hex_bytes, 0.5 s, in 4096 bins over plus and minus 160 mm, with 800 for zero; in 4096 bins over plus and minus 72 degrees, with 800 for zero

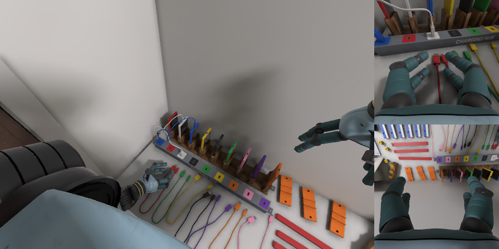R 320 344 189, 0 100 0, -82 0 57, 112, tips 19 -66 131, 19 66 131, -19 66 131, -19 -66 131. L -90 744 337, 66 37 65, 70 1 -71, 30, tips 19 23 131, 19 -23 131, -19 -23 131, -19 22 131. Base. Camera 771, 0 78 63, 100 0 0

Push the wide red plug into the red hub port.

80080080080080080000080080080080080080080080080080080080085D8158F2800800800BB480080080080080080080080080080080D809800800800
